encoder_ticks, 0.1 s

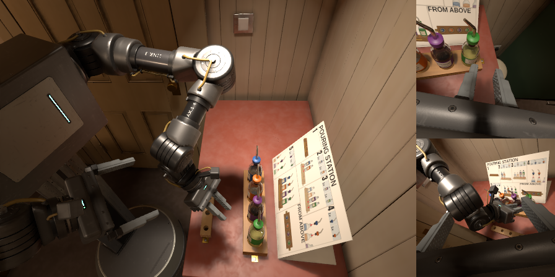R joints 76 30 -52 139 -64 -24 -42, 444 6 516, 37 84 -40, 81 -50 -31, 110. L joints 90 17 -116 116 -71 -56 14, 559 134 248, 70 -3 -71, 4 -100 8, 26. Torso joints 918. Base. Camera 709 -110 944, -37 52 -77, 87 49 -8
2911,2393,1462,3626,1315,1779,1570,110,3074,2241,725,3370,1235,1414,2207,26,918,0,0,2048

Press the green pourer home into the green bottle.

2909,2394,1461,3625,1316,1778,1568,110,3070,2249,715,3460,1233,1347,2222,26,918,0,0,2048
